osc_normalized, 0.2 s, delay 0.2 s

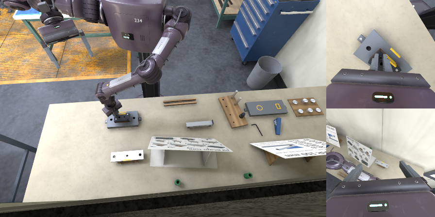R 451 -129 1477, 57 49 -65, 69 -72 6, 110. L 400 -124 920, 0 0 -100, -80 60 0, 12. Base. Camera 836 254 1922, -47 -6 -88, -16 99 2

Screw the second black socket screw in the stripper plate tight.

[0.000, 0.000, 0.000, 0.000, 0.000, 0.000, -1.00, 0.000, 0.000, 0.000, -0.001, 0.000, -0.009, 0.51, 0.000, 0.000, 0.000]
